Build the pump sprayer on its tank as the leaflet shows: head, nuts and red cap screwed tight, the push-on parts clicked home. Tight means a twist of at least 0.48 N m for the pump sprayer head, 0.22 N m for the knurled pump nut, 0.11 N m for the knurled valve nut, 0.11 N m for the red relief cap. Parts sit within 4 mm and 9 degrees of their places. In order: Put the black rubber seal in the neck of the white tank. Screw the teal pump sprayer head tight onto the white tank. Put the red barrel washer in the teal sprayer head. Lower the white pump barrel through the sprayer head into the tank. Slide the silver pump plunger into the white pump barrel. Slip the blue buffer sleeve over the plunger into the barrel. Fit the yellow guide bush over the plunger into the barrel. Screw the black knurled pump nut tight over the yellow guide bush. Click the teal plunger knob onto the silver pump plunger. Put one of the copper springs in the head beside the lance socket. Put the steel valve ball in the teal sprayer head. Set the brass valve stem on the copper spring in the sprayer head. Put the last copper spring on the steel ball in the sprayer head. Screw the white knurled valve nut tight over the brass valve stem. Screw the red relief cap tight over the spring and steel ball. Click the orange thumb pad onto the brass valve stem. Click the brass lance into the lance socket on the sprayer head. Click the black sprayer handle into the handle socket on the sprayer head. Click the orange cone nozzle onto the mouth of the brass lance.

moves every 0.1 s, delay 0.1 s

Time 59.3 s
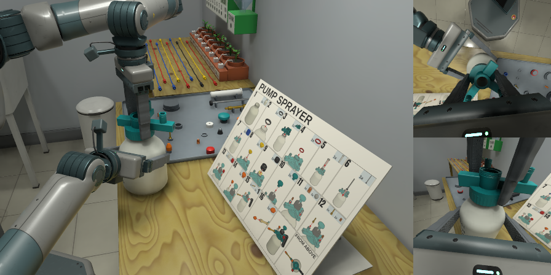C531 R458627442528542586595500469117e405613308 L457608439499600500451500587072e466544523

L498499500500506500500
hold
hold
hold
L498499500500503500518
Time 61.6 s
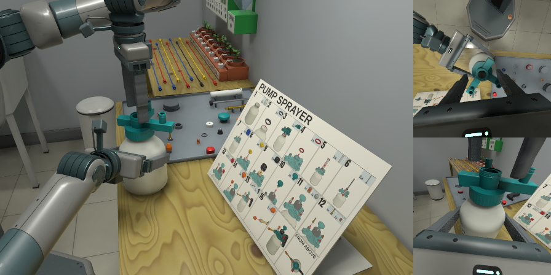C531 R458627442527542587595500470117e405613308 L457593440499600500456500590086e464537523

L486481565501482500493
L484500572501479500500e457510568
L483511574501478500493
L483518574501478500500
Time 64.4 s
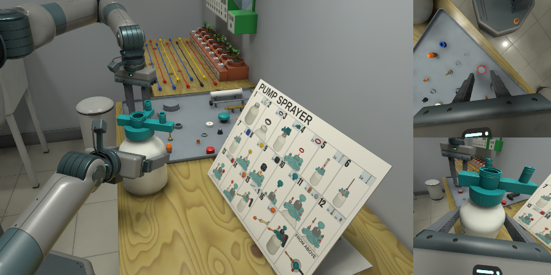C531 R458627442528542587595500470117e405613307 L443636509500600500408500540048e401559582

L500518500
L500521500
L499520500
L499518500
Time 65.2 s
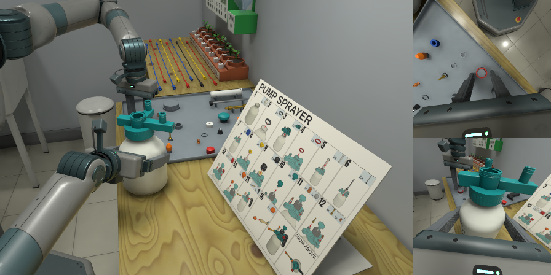C531 R458627442528542587595500470117e405613307 L443646509500600500408500540048e403560582

hold
L499499499500500500482
hold
hold
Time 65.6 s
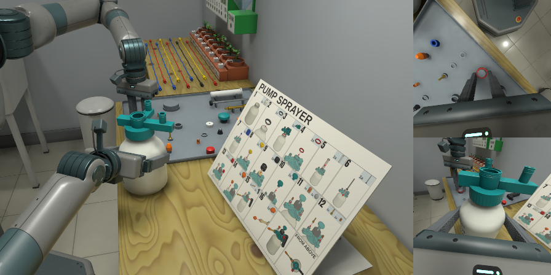C531 R458627442528542587595500470117e405613307 L443646509500600500408500540032e403560582

L499499500
hold
L499499500500500500496
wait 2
L499489499
L499477499
L499459498
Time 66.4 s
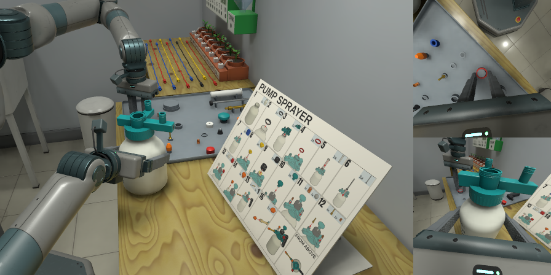C531 R458627442528542587595500470117e405613307 L443645509500600500408500540033e403560582

L499445497
L500434493500501500500
L501428489501502500500
L502425483501504500500
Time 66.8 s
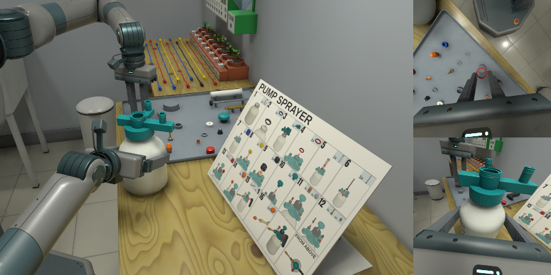C531 R458627442528542587595500470117e405613307 L443631509500600500408501540033e401558583

L504426477501505501500
Re501499501 L505429468500507501500e550481479
L507434459500509501500e559474472
L509442449500511501500e567468463
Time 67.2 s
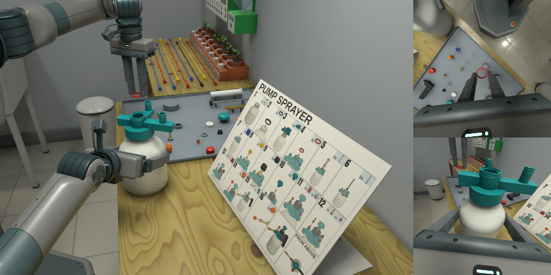C531 R458627442528542587595500470117e405613307 L445610503501600500410501544033e410556579

L512449439501513500500e574462453
L513463433501514500500
L514474428500515500500
L515483425500516500500
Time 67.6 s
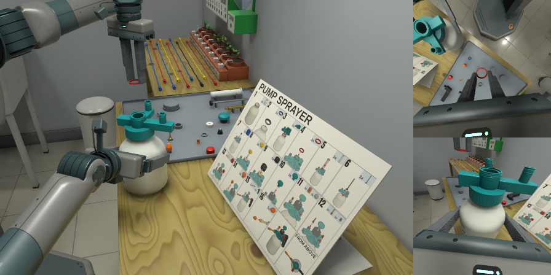C531 R458627442528542587595500470117e405613308 L448594487500600501416500555033e431545567

L515489424499516500500
L515493424499516500500e555481431
L514497426499515500500e548484431
L514501430499515500500
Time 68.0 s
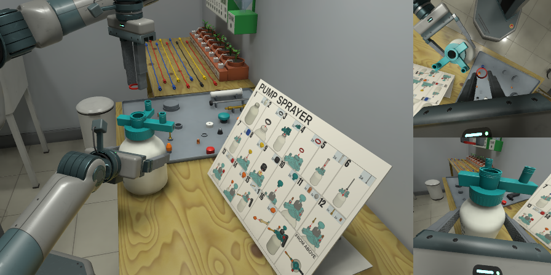C531 R458627442527542587595500470117e405613308 L453589464500600501427499568033e451538546

L512505436499513499500
L509511452499510499500
L506514468499507499500
L502512483
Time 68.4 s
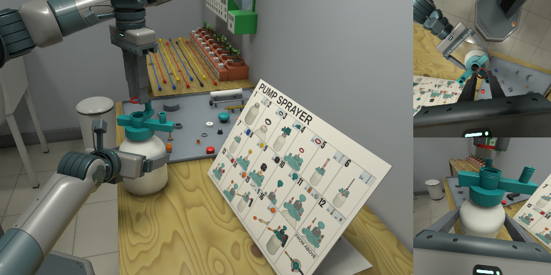C531 R458627442527542587595500470117e405613308 L457591444500600501437499578033e462535527

hold
L499503497
hold
hold
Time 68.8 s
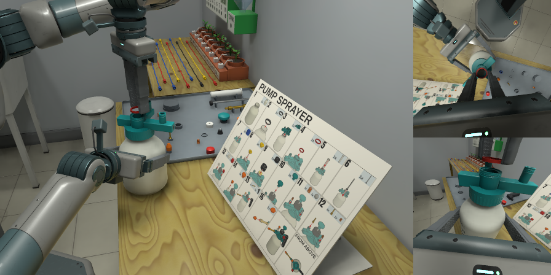C531 R458627442528542587595500470117e405613308 L458594440500600500440500580033e464536524

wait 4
L499500500
L499501500
L499503501
L499504500
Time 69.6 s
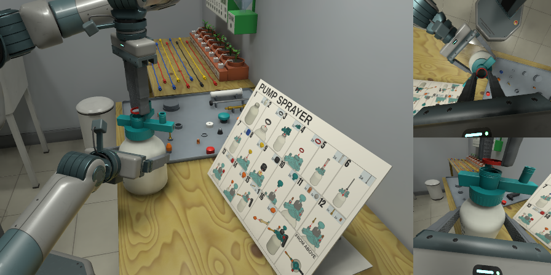C531 R458627442528542587595500469117e405613308 L458594440500600500440500580033e464537524

L499504500
L499503500
L499503500
L499503500
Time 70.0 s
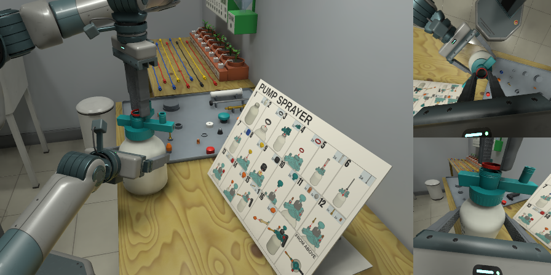C531 R458627442528542587595500469117e405613308 L458596440500600500440500580033e465538524

hold
L499501499
hold
hold
L498500499501500500515
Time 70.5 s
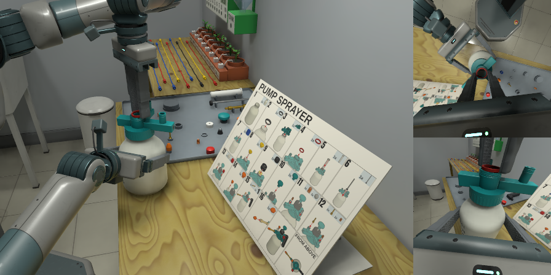C531 R458627442528542587595500469117e405613308 L459597440500600500440500580033e465538524

L498499500501500500511
hold
L499499500
hold
hold
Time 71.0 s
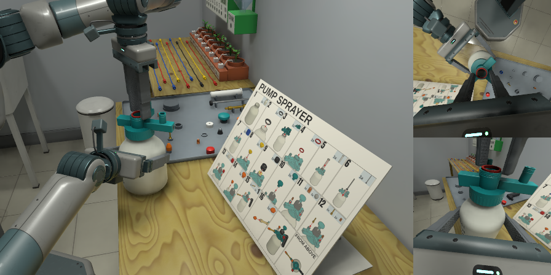C531 R458627442528542587595500469117e405613308 L458597440500600501440499580044e465538523

L499489501500499500500
L502479505500497500500
L510475521501488500500
L520479540503477500500e482493532
L529489557504468500500e476499543
